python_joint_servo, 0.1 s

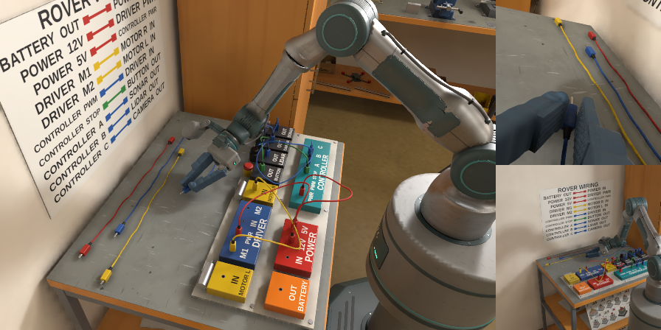R joints 15 54 98 92 59 26, 695 46 43, 48 76 -44, 87 -49 8, 11. Torso joints 53. Base. Camera 391 710 726, 16 -75 -65, -97 -25 5
arm.servo_j([0.256, 0.940, 1.713, 1.610, 1.031, 0.452])
arm.gripper.move(0.011)
torso.move(0.053)
base.move(0.000, 0.000, 0.000)

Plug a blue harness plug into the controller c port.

arm.servo_j([0.261, 0.925, 1.718, 1.598, 1.035, 0.464])
arm.gripper.move(0.000)
